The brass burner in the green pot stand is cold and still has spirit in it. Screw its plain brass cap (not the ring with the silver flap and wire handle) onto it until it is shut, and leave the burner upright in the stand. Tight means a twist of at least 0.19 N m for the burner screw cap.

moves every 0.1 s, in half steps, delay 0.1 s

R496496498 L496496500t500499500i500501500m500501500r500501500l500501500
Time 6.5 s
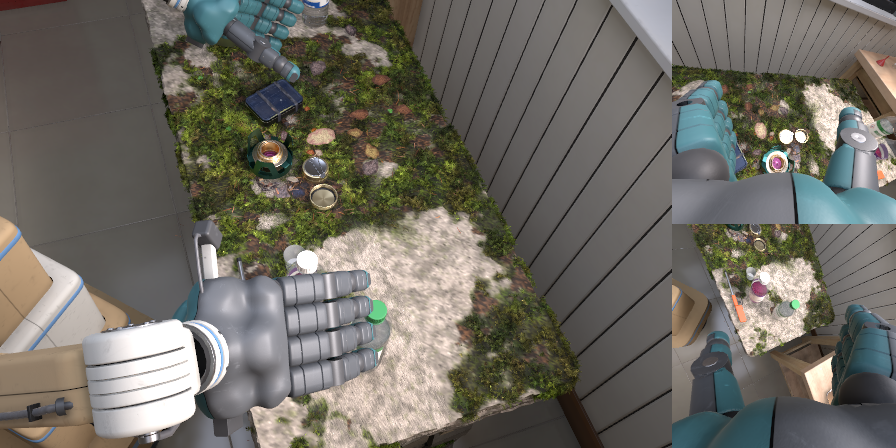C559 R495673320534580549593464494156t500404681i543593684m514593684r486593684l457593684e402661299 L491709469587548493510469406156t500597680i543407683m514407683r486407683l457407683e385631523

R496498500504506502500t500506500i500494500m500494500r500494500l500494500 L499498497492496503500t500494500i500506500m500506500r500506500l500506500
R494500499508514506500t500511500i500489500m500489500r500489500l500489500 L501502492479488508500t500488500i500512500m500512500r500512500l500512500
R491504500514524508500t500511500i500489500m500489500r500489500l500489500 L505506485465478515500t500489500i500512500m500512500r500512500l500512500
R489504500519532511500t500510499i500489500m500489500r500489500l500489500 L506510481452470518500t500490500i500511500m500511500r500511500l500511500
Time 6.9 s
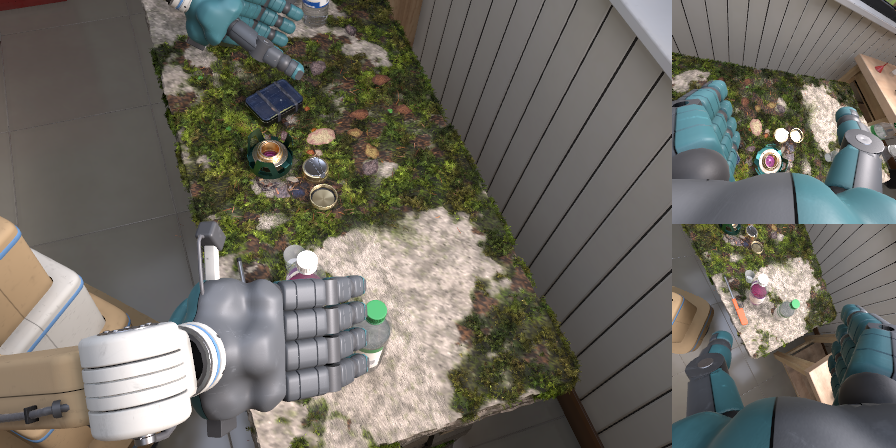C559 R495673320535579549593467486148t500411682i543585684m514585684r486585684l457585684e401662299 L491710467586551493517459410147t500589681i543416684m514416684r486416684l457416684e386632523

R489506500524534515500t500509499i500489500m500489500r500489500l500489500 L509512480447464520500t500490499i500511500m500511500r500511500l500511500
R489506500526536516500t500509499i500490499m500490499r500490499l500490499 L509514480448460523500t500490500i500511500m500511500r500511500l500511500
R489506500526534516500t500510499i500490499m500490499r500490499l500490499 L509514480448460523500t500490500i500511500m500511500r500511500l500511500
R488506501526534516500t500510500i500489500m500489500r500489500l500489500 L509512480450458523500t500490500i500511500m500511500r500511500l500511500
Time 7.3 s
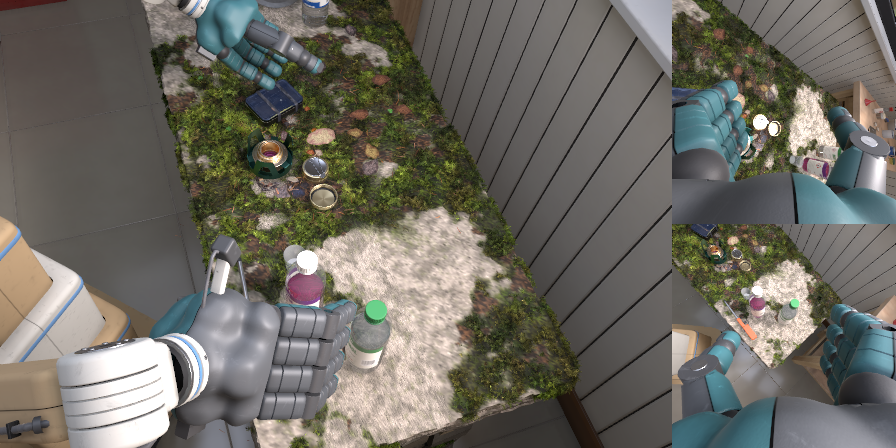C559 R494675320541575552588482457123t500422681i543571684m514571684r486571684l457571684e397667298 L494714463578562494547434441122t500577681i543429684m514429684r486429684l457429684e390637522

R489504500526534516500t500511500i500488500m500488500r500488500l500488500 L509512480453456522500t500490500i500511500m500511500r500511500l500511500
R488506501526532516500t500511500i500488500m500488500r500488500l500488500 L510514478453456521500t500490500i500511500m500511500r500511500l500511500
R489506500526532516500t500511500i500488500m500488500r500488500l500488500 L507514479455454521500t500490500i500511500m500511500r500511500l500511500
R488506501528532517500t500511500i500495500m500495500r500495500l500495500 L507512479457452522500t500490500i500511500m500511500r500511500l500511500
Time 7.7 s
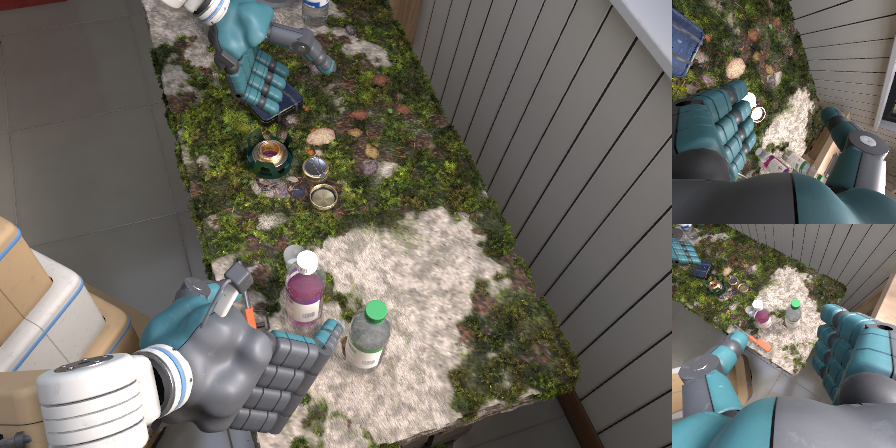C559 R492677321546569555573506432095t500435681i543556684m514556684r486556684l457556684e392674298 L497718458568573495573432493096t500566681i543444684m514444684r486444684l457444684e396646518

R489506500528532519500t500511500i500495500m500495500r500495500l500495500 L510514478459448523500t500490500i500512500m500512500r500512500l500512500
R489506500528530519500t500500499i500499500m500499500r500499500l500499500 L512514479460448521500t500490500i500512500m500512500r500512500l500512500
R491504500529530518500t500507500i500494500m500494500r500494500l500494500 L512514479462448520500t500490500i500512500m500512500r500512500l500512500
R491506500529530518500t500502500i500497500m500497500r500497500l500497500 L509514480464446521500t500489500i500513500m500513500r500513500l500513500
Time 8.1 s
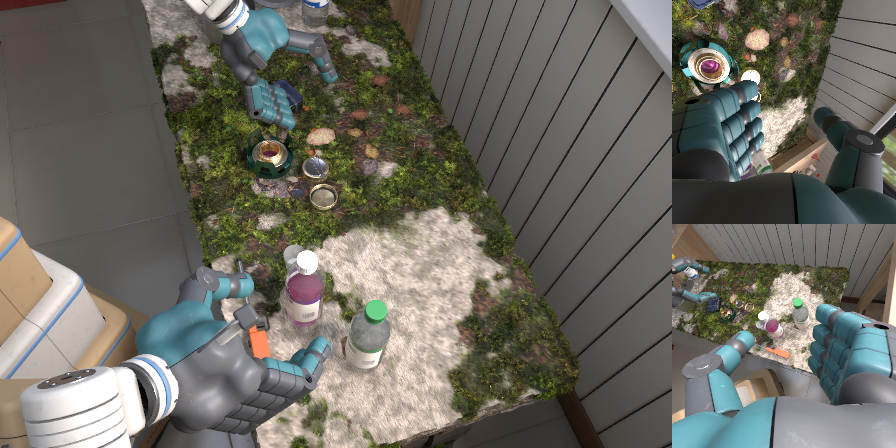C559 R491679321550564558552531421084t500442680i543552684m514552684r486552684l457552684e387678299 L499723453557582495576450542071t500555681i543458684m514458684r486458684l457458684e401657512

R488506501529530518500t500505500 L509514480467444520500t500489499i500511499m500511499r500511499l500511499
R488506501529528518500t500505500i500498500m500498500r500498500l500498500 L510514478469442521500t500489499i500506499m500506499r500506499l500506499
R489506500531528518500t500516498i500493499m500493499r500493499l500493499 L510516478470440522500t500488500i500504500m500504500r500504500l500504500
R489506500531528518500t500502500i500499500m500499500r500499500l500499500 L510514478471440520500t500488500
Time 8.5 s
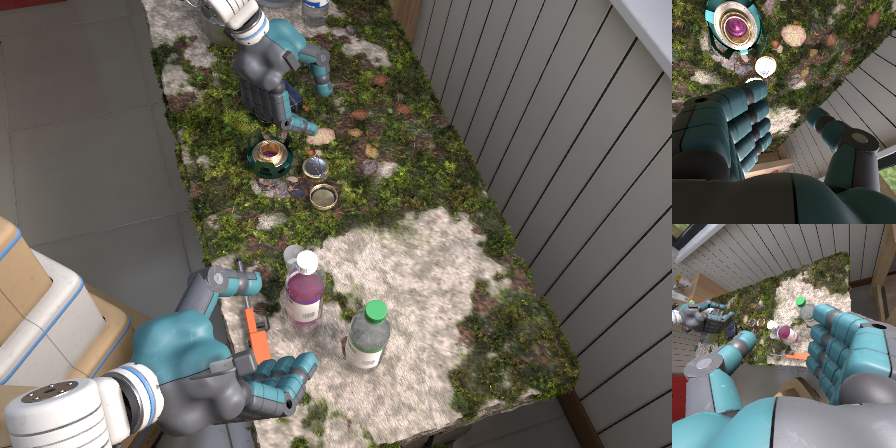C559 R489680322555559560531552420077t500446680i543549684m514549684r486549684l457549684e384682299 L502726449546589496558473577052t500545680i543468683m514468683r486468683l457468683e406665506

R489506500531526518500t500499500i500502500m500502500r500502500l500502500 L510514478474440519500t500497499i500501500m500501500r500501500l500501500
R490504502531524518500 L511514481478438519500t500488497i500506499m500506499r500506499l500506499
R489508500532524521500 L512516479480436520500t500495500i500501500m500501500r500501500l500501500
R489506500535524520500 L512516479480436520500i500499500m500499500r500499500l500499500
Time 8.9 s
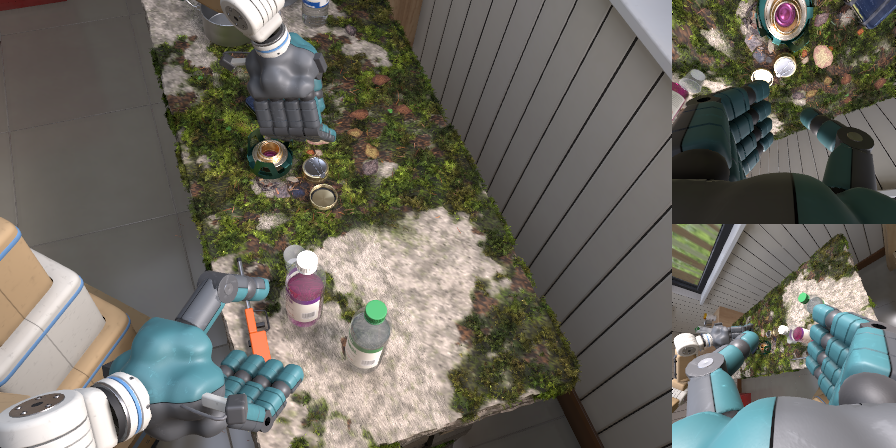C559 R488682322558553561506572431074t500449680i543549683m514549683r486549683l457549683e379686300 L504731445534594498518496598038t500536679i543472683m514472683r486472683l457472683e413674496

R489506500533524519500 L510514478483436519500t500494499i500501499m500501499r500501499l500501499
R488506501533524519500 L509514480485436518500t500499500i500498500m500498500r500498500l500498500
R490506502535522520500 L510516478487436518500
R491506500535522520500 L512516479489434519500t500501501
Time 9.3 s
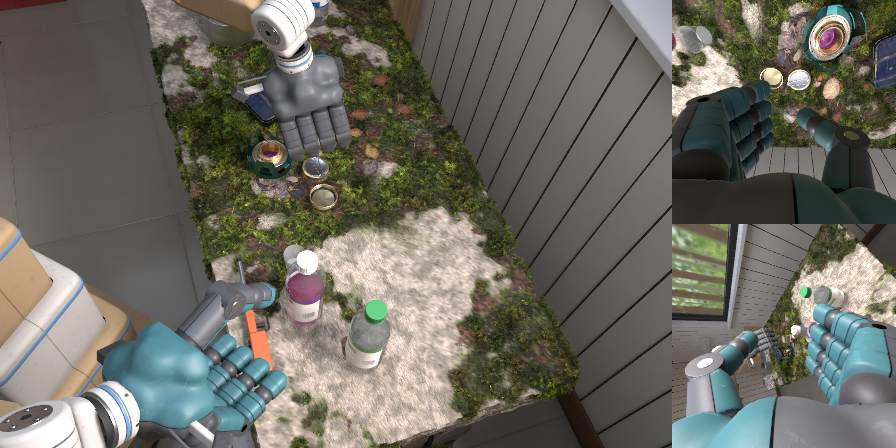C559 R487684322563545563480588456075t500448680i543549683m514549683r486549683l457549683e373690302 L507736440518598499463508593036t500532680i543470683m514470683r486470683l457470683e423680482

R491506500534522522500 L512514479492434518500t500501501
R488506501535520520500 L510514478494434517500
R488506501535518520500 L510516478497438516500
R489506500535518520500 L510516478500444515500
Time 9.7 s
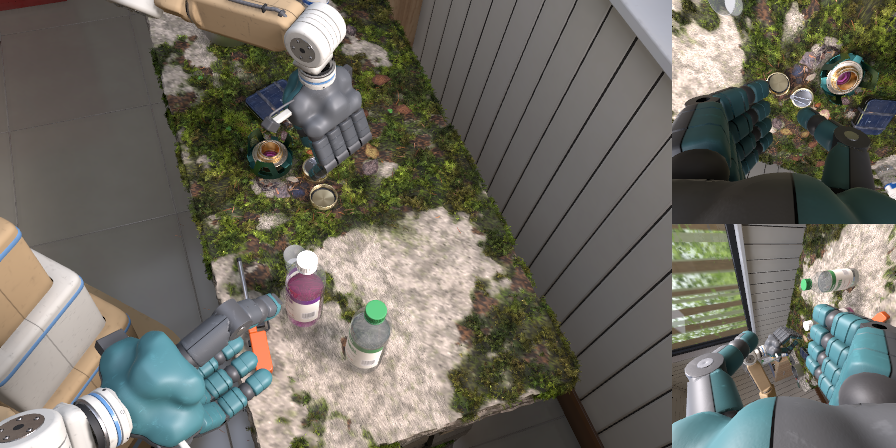C559 R485686322566540564463591481075t500448680i543549683m514549683r486549683l457549683e370692303 L509739436506600500426505568038t500533680i543470683m514470683r486470683l457470683e429682473

R491504500531516518500 L508512482500462509500
R491502500525512513500 L505508485
R493500501516508509500 L500504491
hold
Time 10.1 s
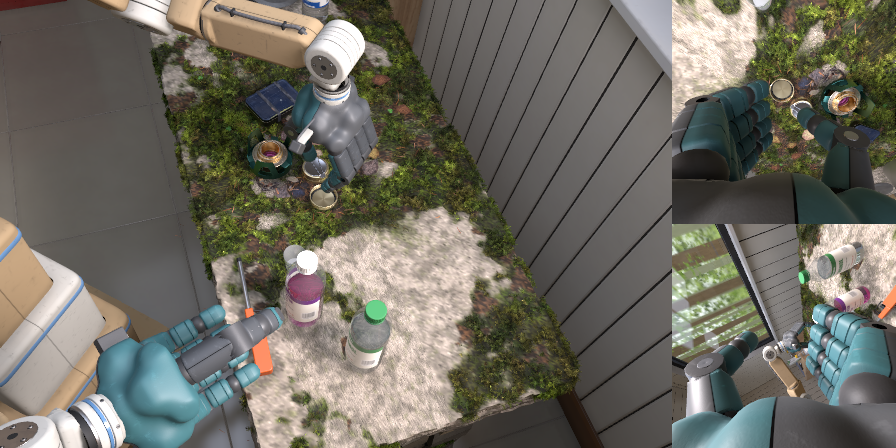C559 R484687322568535565451587505075t500448680i543549683m514549683r486549683l457549683e366695305 L511743432500600500413499549038t500533680i543470683m514470683r486470683l457470683e435683465

L498496499
L498496499500500500500
L498496499
hold
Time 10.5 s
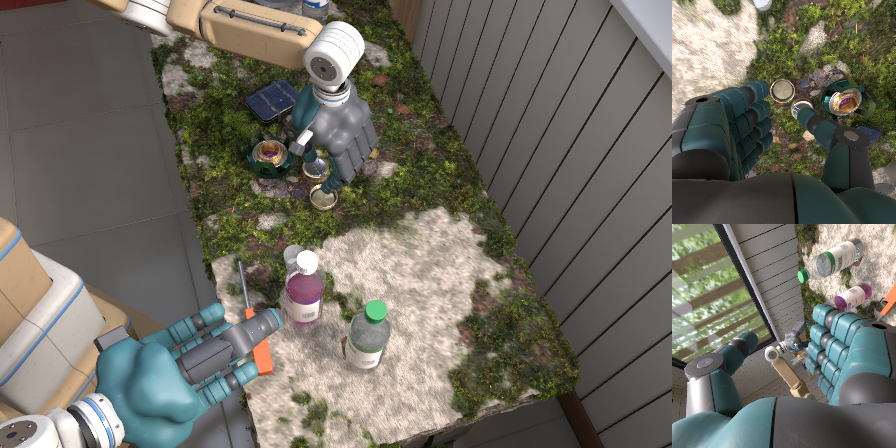C559 R484688323568535564450586507075t500448680i543549683m514549683r486549683l457549683e365695305 L512743432500600500413500549038t500533680i543470683m514470683r486470683l457470683e435683464

hold
L496494500
R492494499 L495492502
R492492499 L496492500
hold
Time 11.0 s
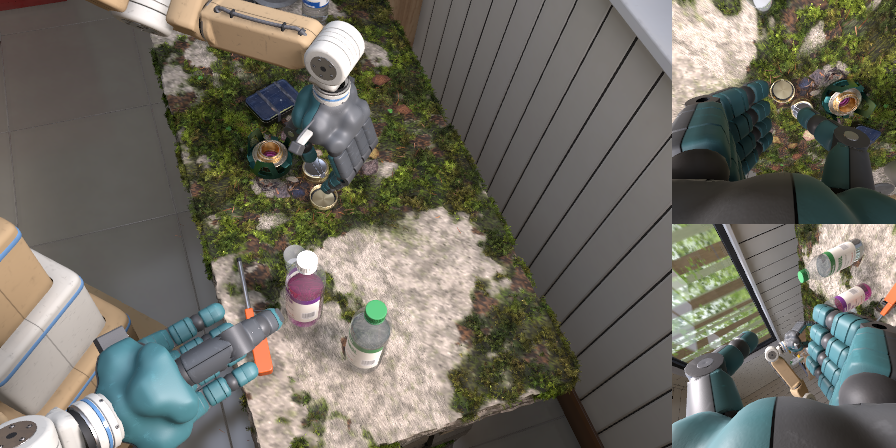C559 R484687323568535564450586506075t500448680i543549683m514549683r486549683l457549683e365695305 L511743432500600500413500549038t500533680i543470683m514470683r486470683l457470683e435683464

L496496498
hold
hold
L496506498
L498520499
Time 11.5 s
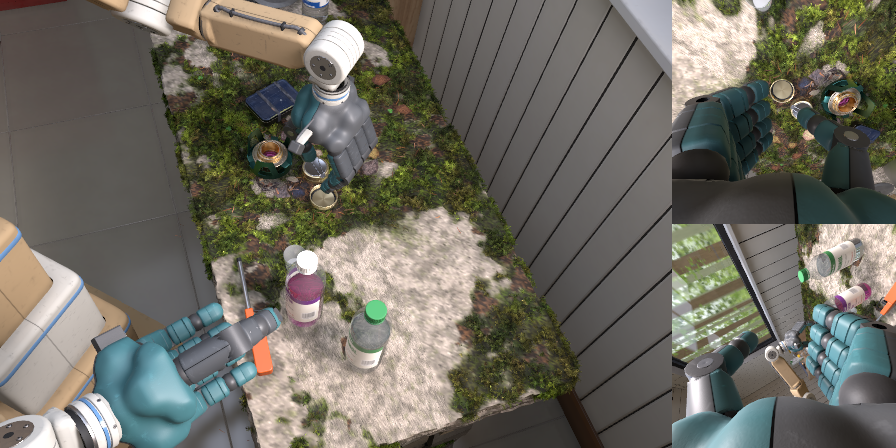C559 R484687323568535564450586506075t500448680i543549683m514549683r486549683l457549683e365695305 L511743432500600500413500549038t500533680i543470683m514470683r486470683l457470683e435683464

L500538500
L501550498
L501558498
L501558498499500497500
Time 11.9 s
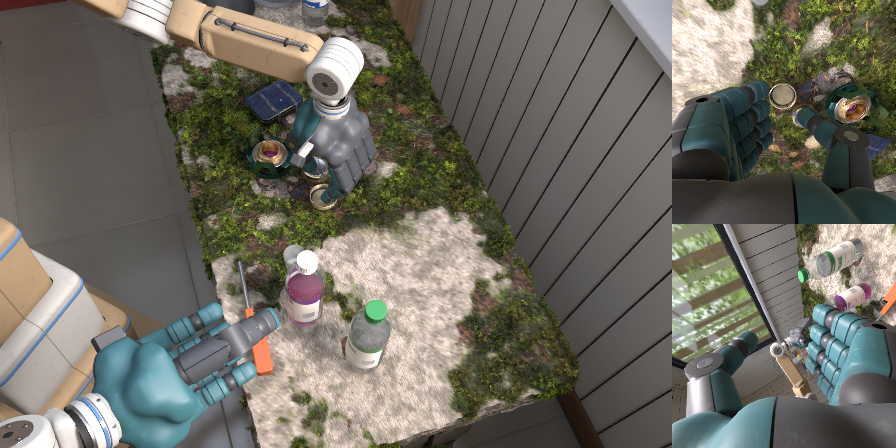C559 R484687322568535564450586506075t500448680i543549683m514549683r486549683l457549683e365695305 L512753432499600500413499549038t500533680i543470683m514470683r486470683l457470683e434685461

L498550499
L496538500
L496520500
hold
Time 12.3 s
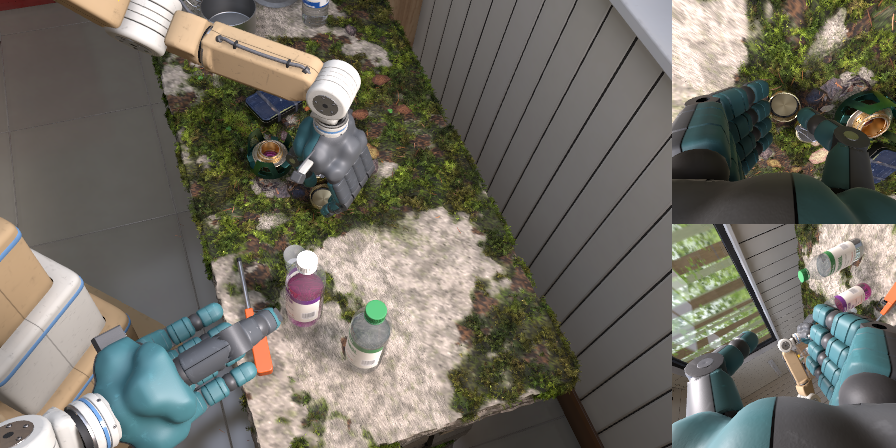C559 R484687323568535564450586506075t500448680i543549683m514549683r486549683l457549683e365695305 L512763432500600500413500549038t500533680i543470683m514470683r486470683l457470683e433687457

hold
L498496499
L497498501
L497502501
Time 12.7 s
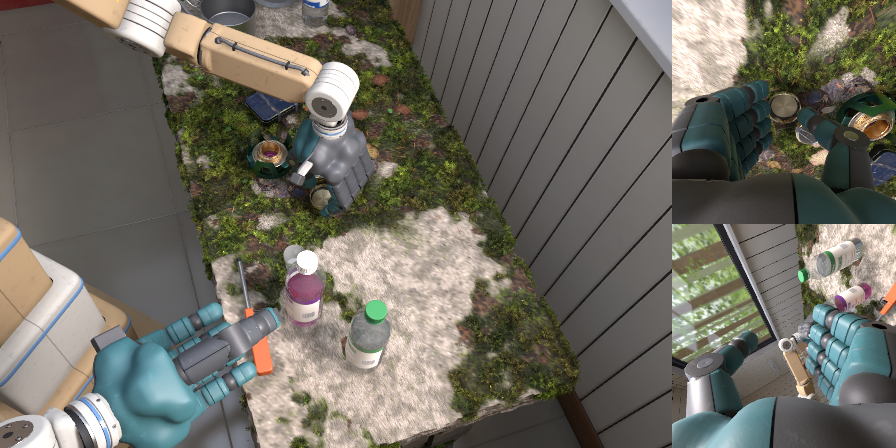C559 R484687323568535564450586506075t500448680i543549683m514549683r486549683l457549683e365695305 L512764432500600500413500549038t500533680i543470683m514470683r486470683l457470683e433687457

L497504501
L500504500
L500504500
L498504499
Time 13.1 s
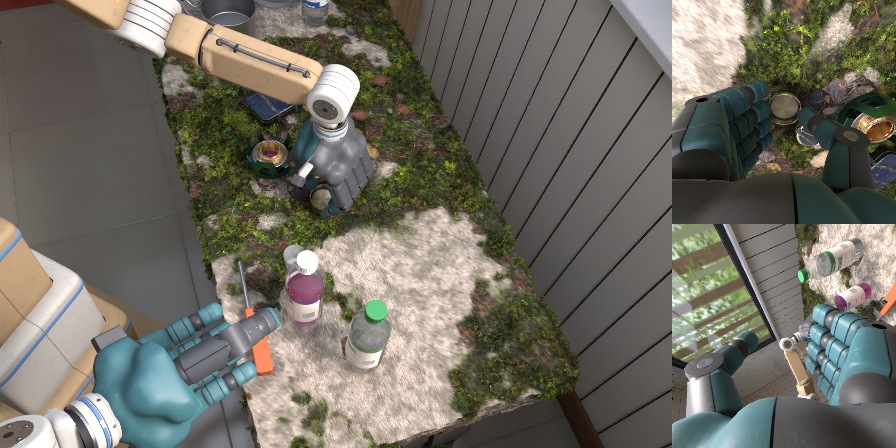C559 R484687323568535564450586506075t500448680i543549683m514549683r486549683l457549683e365695305 L513766432500600500413500549038t500533680i543470683m514470683r486470683l457470683e433687456

L496502498
L496502498
L496506500
L496496498
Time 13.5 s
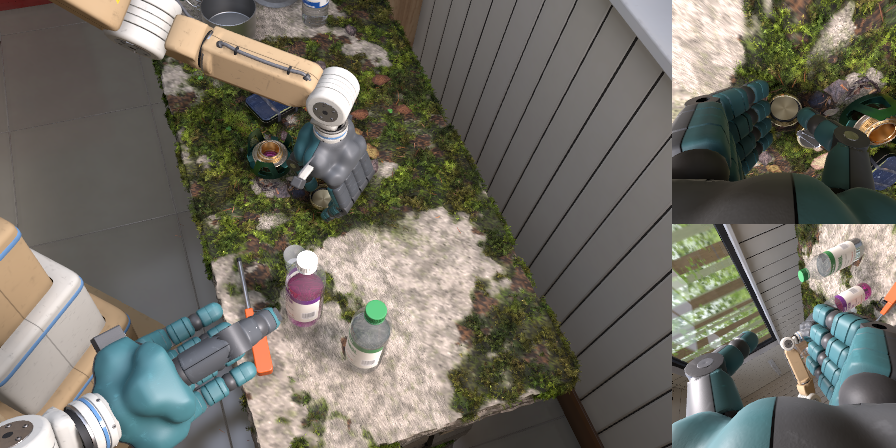C559 R484687322568535564450586506075t500448680i543549683m514549683r486549683l457549683e365695305 L513767432500600500413500549038t500533680i543470683m514470683r486470683l457470683e433687456

hold
hold
hold
hold
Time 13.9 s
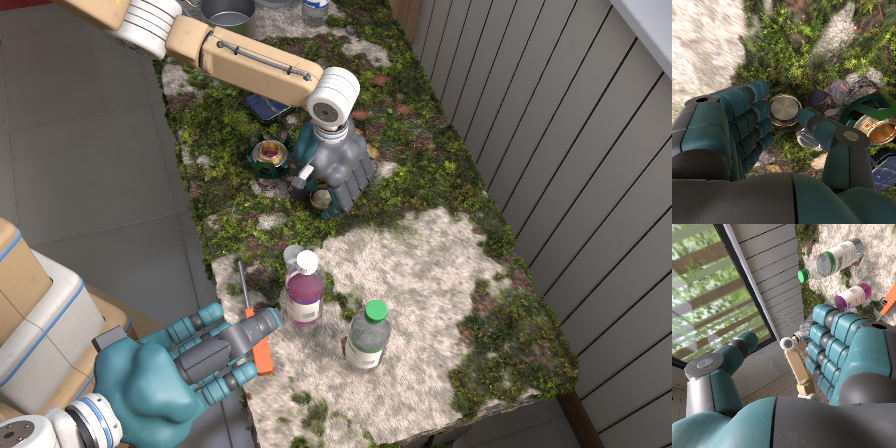C559 R484687323568535565450586506075t500448680i543549683m514549683r486549683l457549683e365695305 L513767432500600500413500549038t500533680i543469683m514469683r486469683l457469683e433687456

L497496501
hold
L496494498
hold
L496494498
Lt500498500i500501500m500501500r500501500l500501500
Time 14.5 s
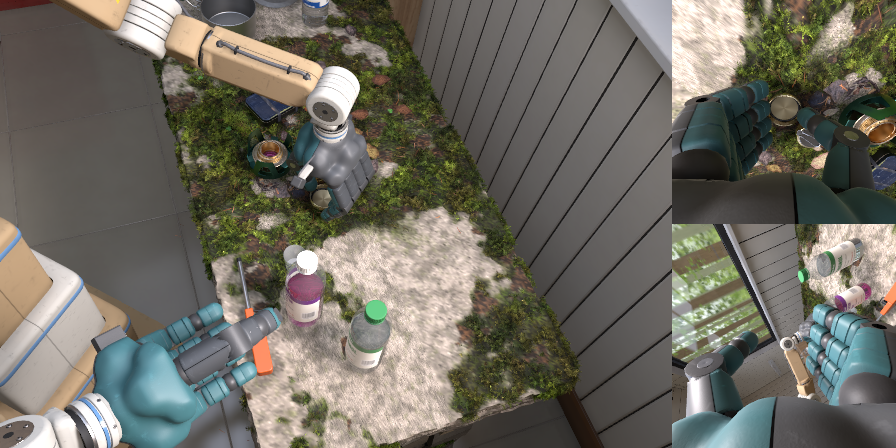C559 R484687323568535565450586506075t500448680i543549683m514549683r486549683l457549683e365695305 L513766432500600500413500549038t500533680i543469683m514469683r486469683l457469683e433687456

Lt500495500i500504500m500504500r500504500l500504500
Lt500495500
Lt500495500i500504500m500504500r500504500l500504500
Lt500495500i500504500m500504500r500504500l500504500
Lt500495500i500504500m500504500r500504500l500504500
Lt500495500i500504500m500499500r500504500l500504500
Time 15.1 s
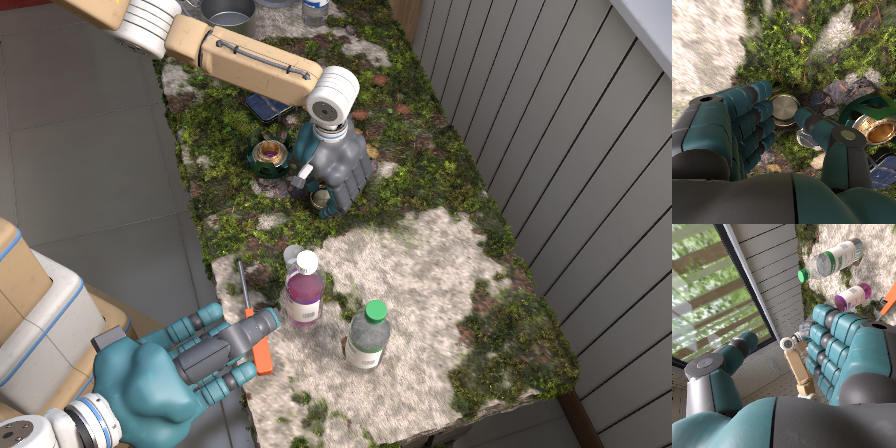C559 R484687322568535564450586506075t500448680i543549683m514549683r486549683l457549683e365695305 L513766432500600500413500549027t500528680i543475683m514475683r486475683l457475683e433687456

Lt500498500i500504500r500504500l500504500
Lt500500499i500505500r500505500l500505500
hold
Lt500499500i500506500r500506500l500506500
Lt500499500
Lt500499500i500506500r500506500l500506500
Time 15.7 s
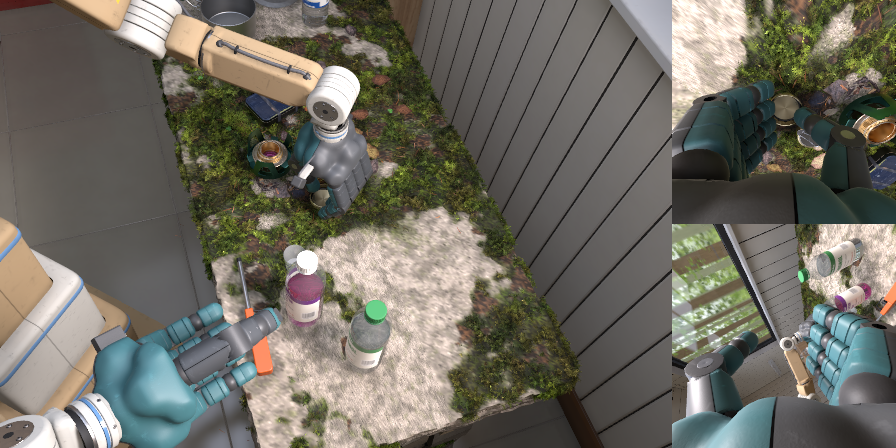C559 R484687322568535564450586506075t500448680i543549683m514549683r486549683l457549683e365695305 L513766431500600500413501549025t500529681i543478684m514478684r486478684l457478684e433687456

Li500506500r500506500l500506500
Li500507499r500507499l500507499
hold
Li500507499r500507499l500507499
hold
hold
Lt500498499
hold
Li500502499m500502499r500502499l500502499
Lt500494498i500503499m500503499r500503499l500503499
Lt500491497i500504498m500504498r500504498l500504498
Lt500489497i500505498m500505498r500505498l500505498
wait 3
L496492500
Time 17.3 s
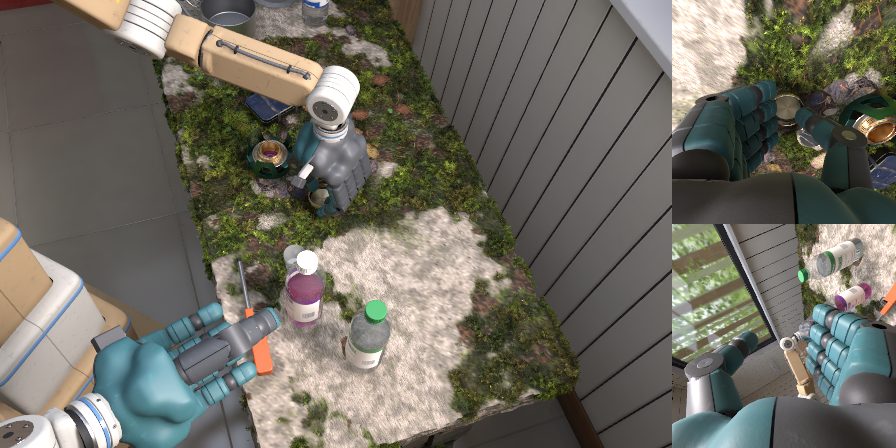C559 R484687323568535565450586506075t500448680i543549683m514549683r486549683l457549683e365695305 L513766432500600500413500549025t500530681i543479684m514479684r486479684l457479684e433687456

L496484500
L498472499
L498460499
L496448498
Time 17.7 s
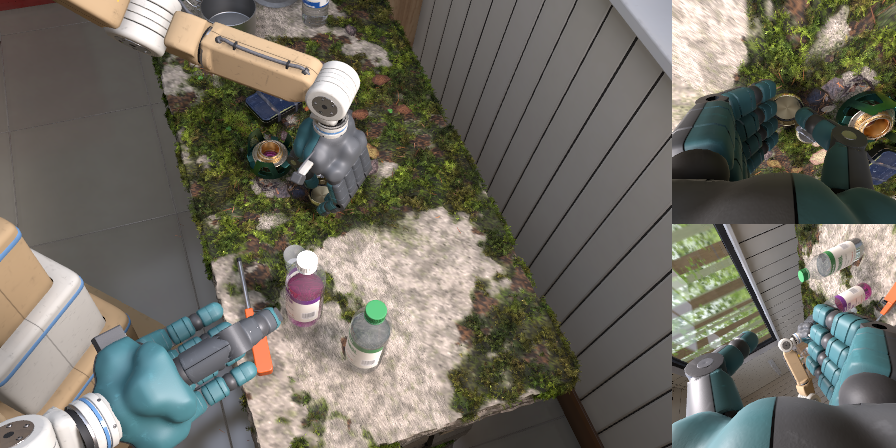C559 R484687323568535565450586506075t500448680i543549683m514549683r486549683l457549683e365695305 L513763432500600500413501549025t500531681i543479684m514479684r486479684l457479684e433687457

L496440498498498499500
L496424489494488495500
L493412477486478492500
L488412459474466488500
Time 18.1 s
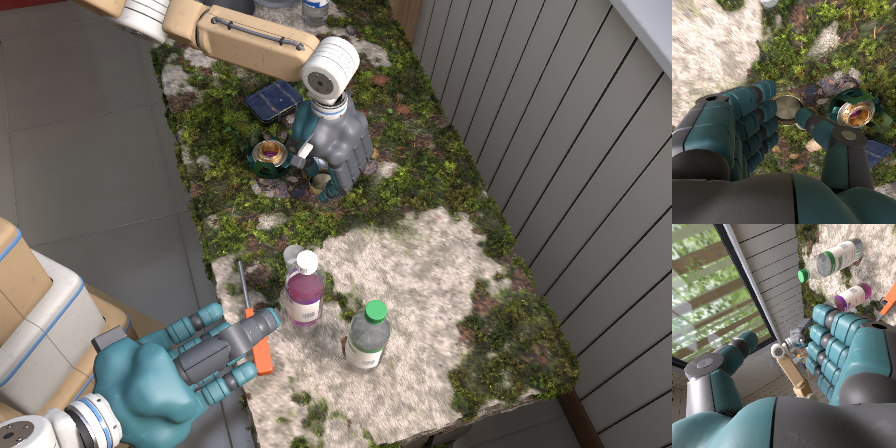C559 R484687323568535565450586506075t500448680i543549683m514549683r486549683l457549683e365695305 L512749430504600497410505544025t500531681i543479684m514479684r486479684l457479684e432685463

L484422442466456487500
L484432429462454487500
L482436417459454488500
L481436415458454492500
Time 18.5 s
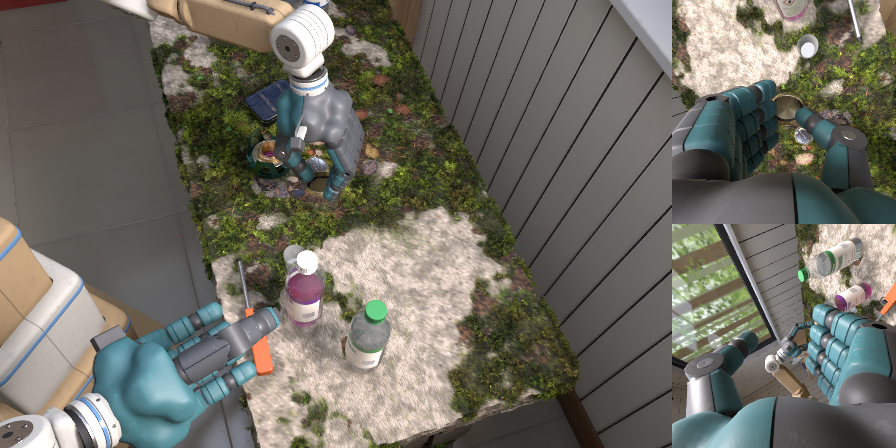C559 R484687323568535565450586506075t500448680i543549683m514549683r486549683l457549683e365695305 L510733417518596476403521511025t500531681i543479684m514479684r486479684l457479684e427683473

L482436413454456495500
L482438413453458496500
L480438414452460500500
L481438415449462501500
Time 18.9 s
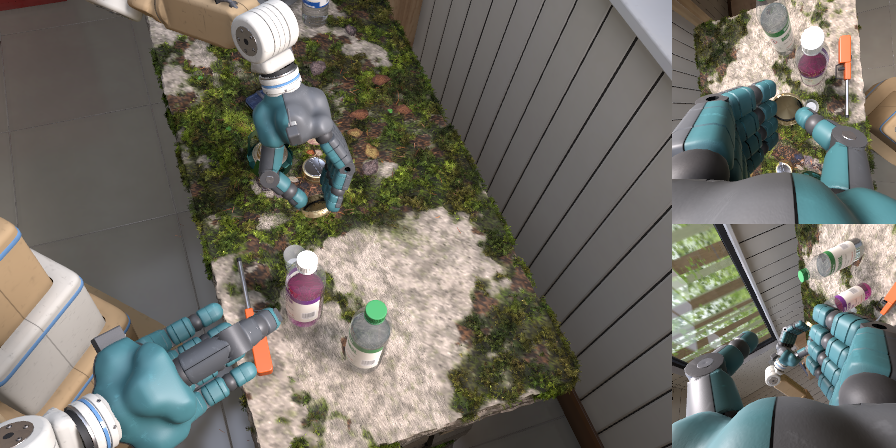C559 R484687322568535565450586506075t500448680i543549683m514549683r486549683l457549683e365695305 L506720398532583455406521472025t500531681i543479684m514479684r486479684l457479684e421686476

L481440415448464503500
L481438415447466505500
R497498501 L481440415447470507500
R508502510 L482440413446472508500
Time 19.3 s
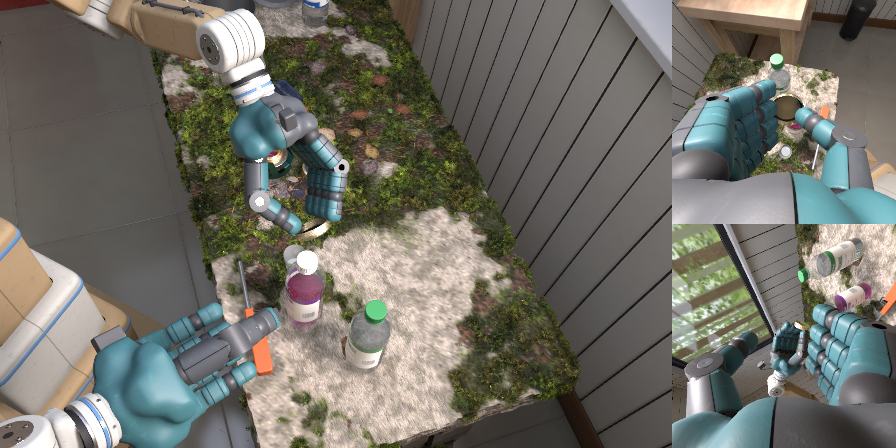C559 R484687323568535565450586506075t500448680i543549683m514549683r486549683l457549683e365695305 L502705377546561435419498441025t500531681i543479684m514479684r486479684l457479684e411694468

R522508523 L486444415446474508500
R538516537 L494454416450480508500
R546522545 L503470420457486507500
R550522549 L514488434473492506500
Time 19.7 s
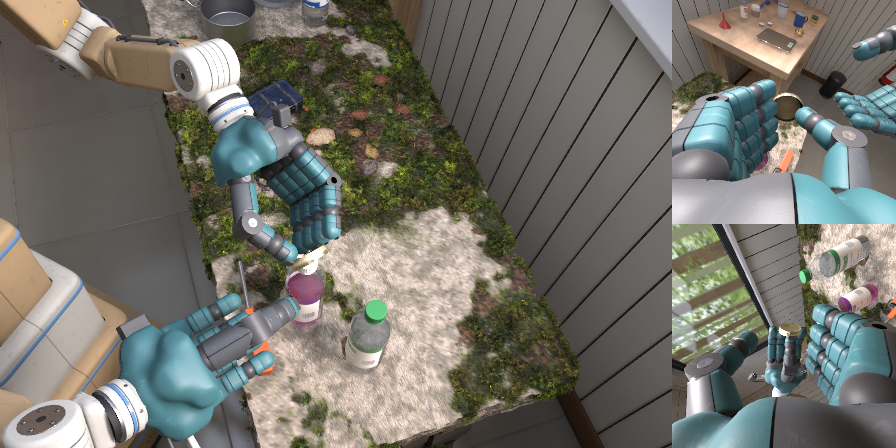C559 R490690329568534565450586506075t500448680i543549683m514549683r486549683l457549683e369694309 L501696361553541426430472435025t500531681i543479684m514479684r486479684l457479684e404701456

R549520546 L520506452
R539518540 L512506473
R526512529
R510504516
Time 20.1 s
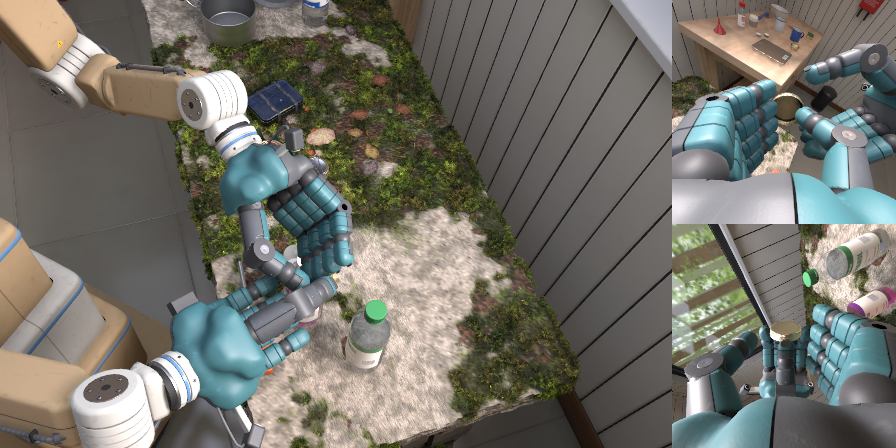C559 R501695338568534565450586506075t500448680i543549683m514549683r486549683l457549683e377691317 L505697352554537424432465435025t500531681i543479684m514479684r486479684l457479684e403703443

hold
hold
hold
hold
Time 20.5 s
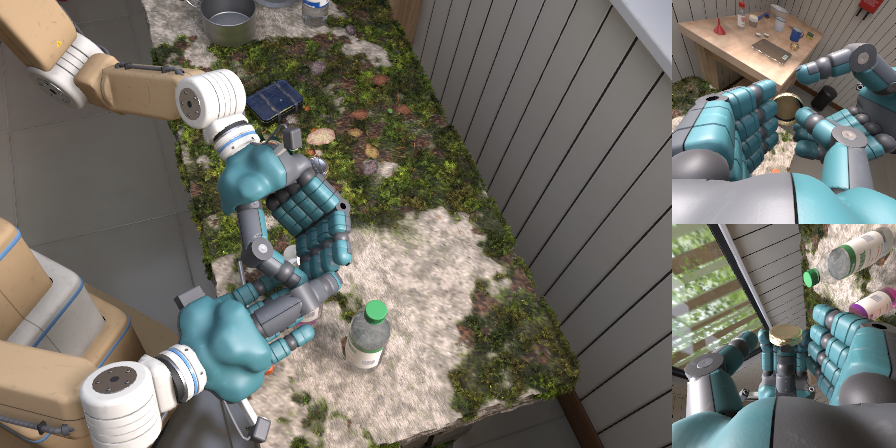C559 R502696339568535565450586506075t500448680i543549683m514549683r486549683l457549683e378690318 L504697352554537424432465435025t500531681i543479684m514479684r486479684l457479684e403703443

hold
hold
L498496499
hold
hold
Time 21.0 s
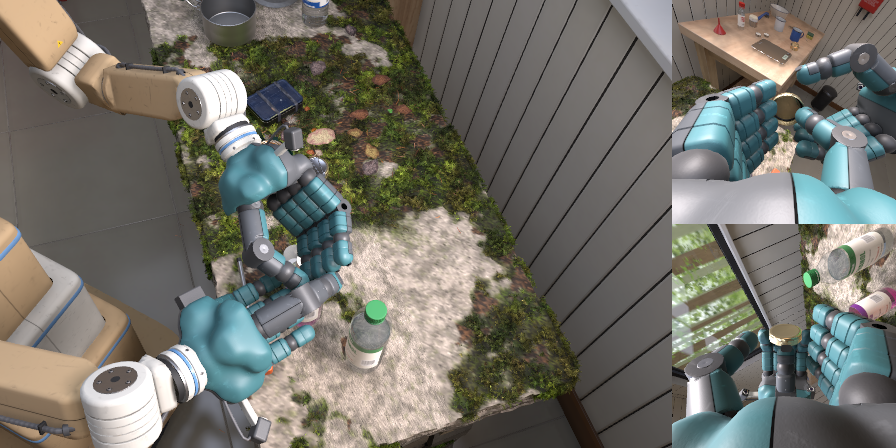C559 R502696339568535565450586506075t500448680i543549683m514549683r486549683l457549683e378690318 L505697352554537424432465435025t500531681i543479684m514479684r486479684l457479684e403703443

hold
R507500510t500505500i500495500m500495500r500495500l500495500
R515502520
R517502521t500505500i500495500m500495500r500495500l500495500
R511504514t500505500i500495500m500495500r500495500l500495500
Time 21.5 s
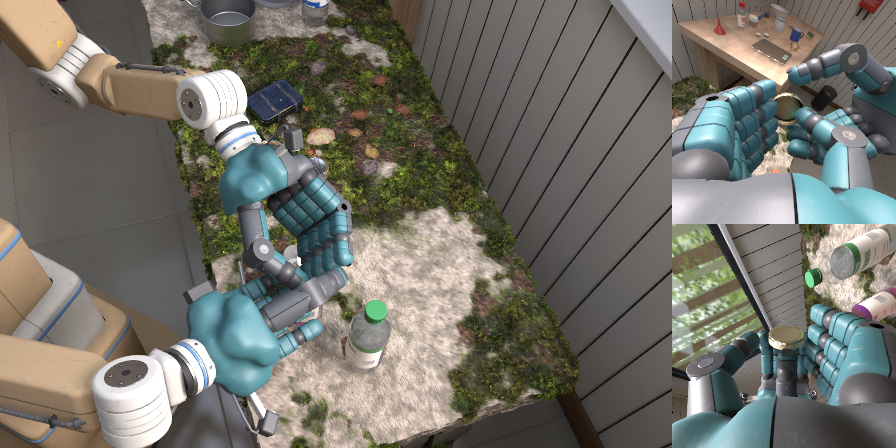C559 R505697343568534565450586506067t500451680i543545683m514545683r486545683l457545683e380689320 L505697352554537424432465435025t500531681i543479684m514479684r486479684l457479684e403703443

R503502508t500502500i500499500m500499500r500499500l500499500
Rt500506500i500498500m500498500r500498500l500498500
Rt500501500i500499500m500499500r500499500l500499500
Rt500505500i500498500m500498500r500498500l500498500
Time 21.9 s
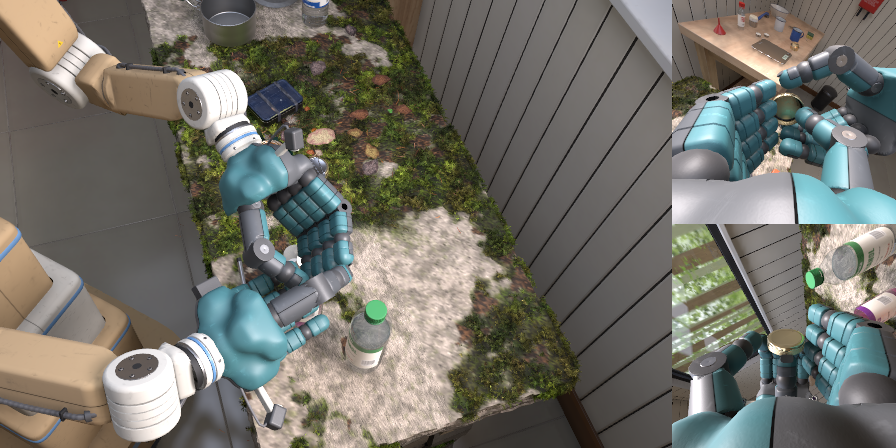C559 R506698344568535565450586506062t500455680i543542683m514542683r486542683l457542683e381689321 L505697352554537424432465435025t500531681i543479684m514479684r486479684l457479684e403703443

Rt500502500i500498500m500498500r500498500l500498500
Rt500505500i500495500m500495500r500495500l500495500
Rt500505500i500495500m500495500r500495500l500495500
Rt500505500i500495500m500495500r500495500l500495500
Rt500505500i500495500m500495500r500499500l500495500
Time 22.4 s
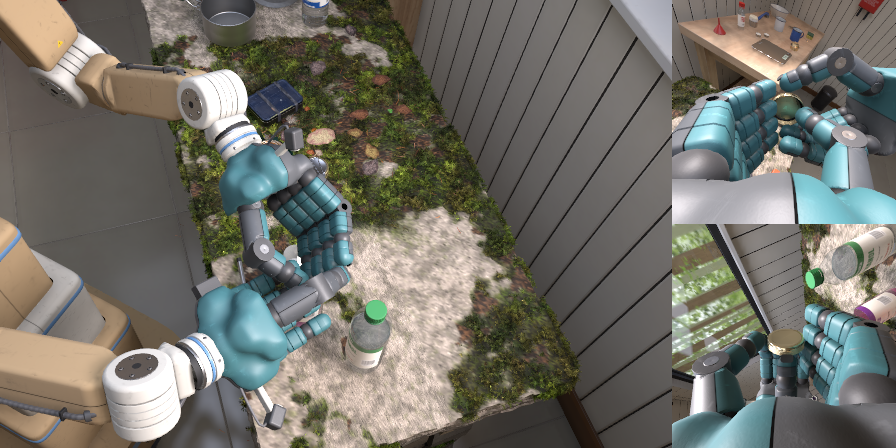C559 R506698344568535565450586506052t500460681i543537684m514537684r486537684l457537684e381689321 L505697352554537424432465435025t500531681i543479684m514479684r486479684l457479684e403703443

Rt500505500i500495500m500499500r500501500l500495500
Rt500501500i500495500l500495500
Ri500495500m500501500l500495500
hold
Ri500494500l500494500
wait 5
Rt500504499i500498499m500498499r500498499l500498499
Rt500508498i500496499m500496499r500496499l500496499
Rt500512497i500494499m500494499r500494499l500494499
hold
hold
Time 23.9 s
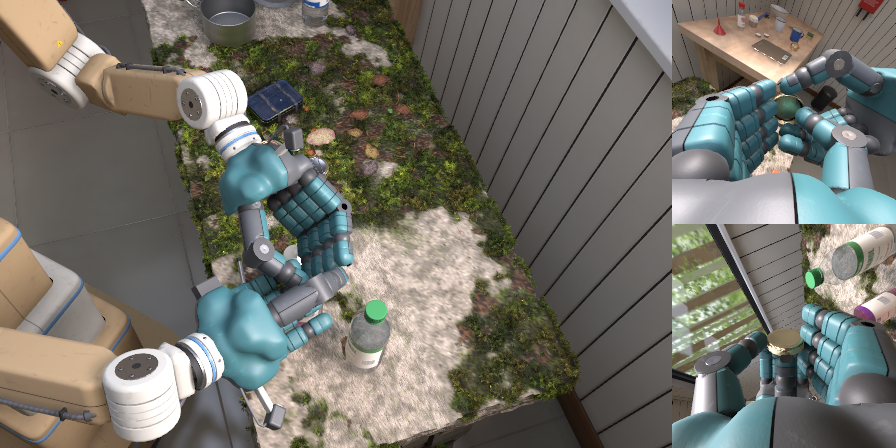C559 R506698344568535565450586506046t500463680i543534684m514534684r486534684l457534684e381689321 L505697352554537424432466435025t500531681i543479684m514479684r486479684l457479684e403703443

hold
Lt500490497i500504499m500504499r500504499l500504499
Lt500495498i500498499m500498499r500498499l500498499
Lt500501500i500492500m500493500r500492500l500492500
Lt500503500i500491500m500491500r500491500l500491500
Lt500504500
hold
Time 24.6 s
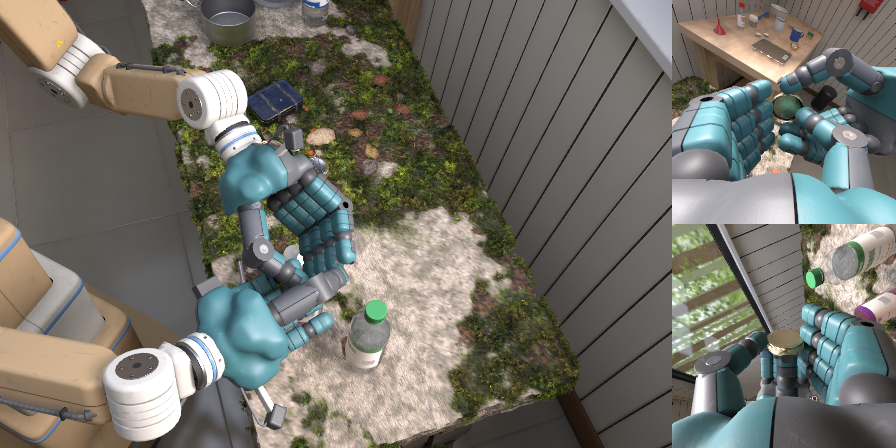C559 R506697344568535565450586506046t500463680i543534684m514534684r486534684l457534684e381688321 L505697352554537424432465435033t500531680i543472684m514472684r486472684l457472684e403703443

R496496498
L496496498
L490492508
L477484527
R496496500497498497500 L461472548
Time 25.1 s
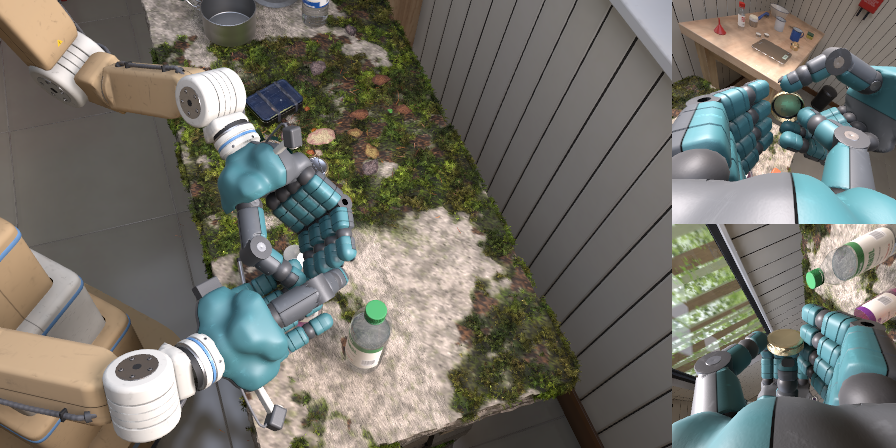C559 R506697343568535565450586506046t500463680i543534684m514534684r486534684l457534684e381688320 L504697353554537424432465435038t500534680i543470684m514470684r486470684l457470684e403703444

R495496502493496492500 L447464568
R495496502480490480500 L445462572
R496496500465482466500 L450466561
R496496498448474450500 L465474539
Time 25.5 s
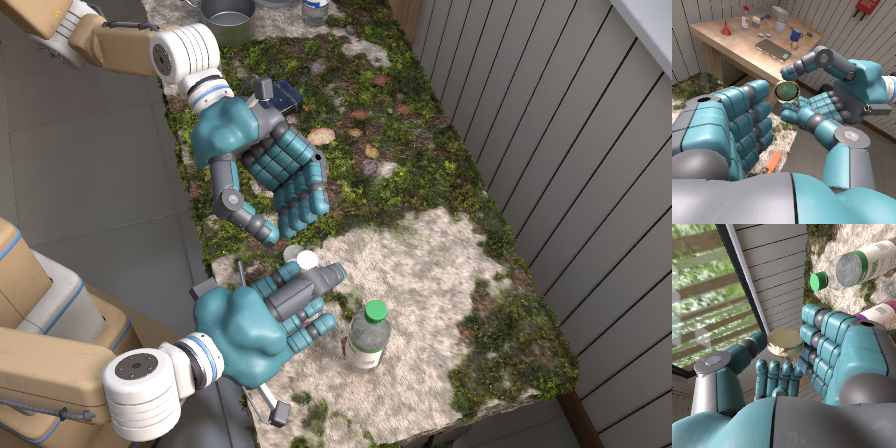C559 R506697344568534565464592489046t500463680i543534684m514534684r486534684l457534684e381688320 L493689369554537424432466435038t500534680i543470684m514470684r486470684l457470684e398699467

R497498497434468437500 L482486516
R495500498427464429500 L493494501
R494498499427462429500
R495496502425462429500 L496494498
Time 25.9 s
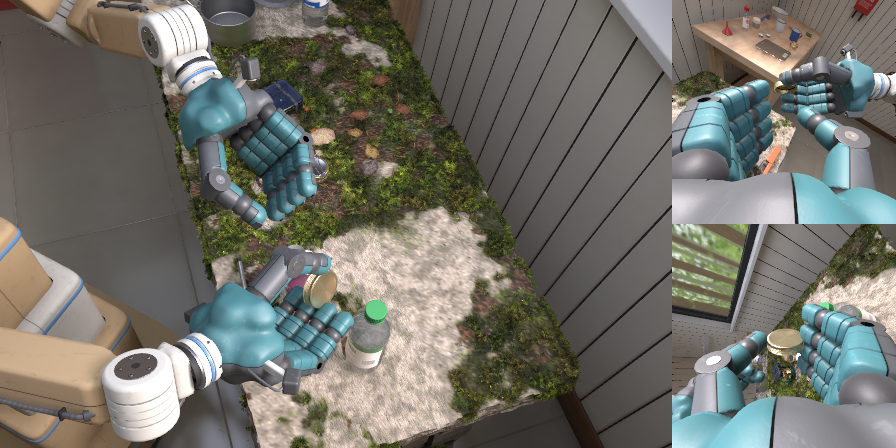C559 R506698344568535565511582444046t500463680i543534684m514534684r486534684l457534684e381689320 L491688371554537424432465435038t500534680i543470684m514470684r486470684l457470684e397697471

R495496502425462429500 L496494500
R495496502426462427500 L496496498
R496498500426462427500 L499498493
R496498498425462429500 L507504484
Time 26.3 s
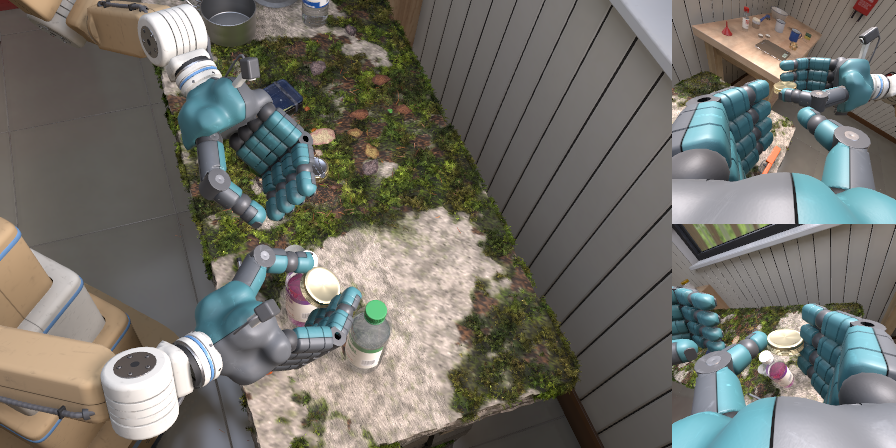C559 R506698344568534565561522424046t500463680i543534684m514534684r486534684l457534684e381689321 L491688371554537424432465435038t500534680i543470684m514470684r486470684l457470684e397697471

R495498496425462429500 L518510471
R497498497427462429500 L525516459
R496498498428464430500 L532520449
R496496498436468438500 L535522448
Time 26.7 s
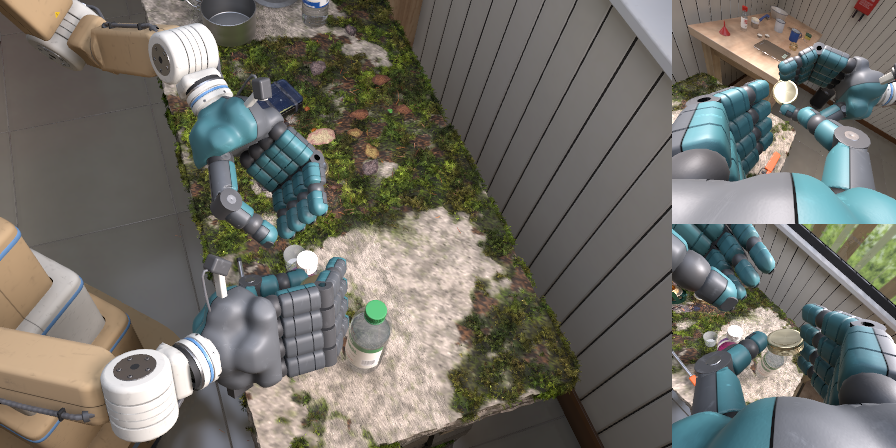C559 R506698344568534565571447453046t500463680i543534684m514534684r486534684l457534684e380689321 L495691364553537424432465436038t500534680i543470684m514470684r486470684l457470684e399701461

R496498498448474450500 L530518454
R497496501461480465500 L521514463
R496496500475488478500 L513508475
R496496500488494488500 L506504487
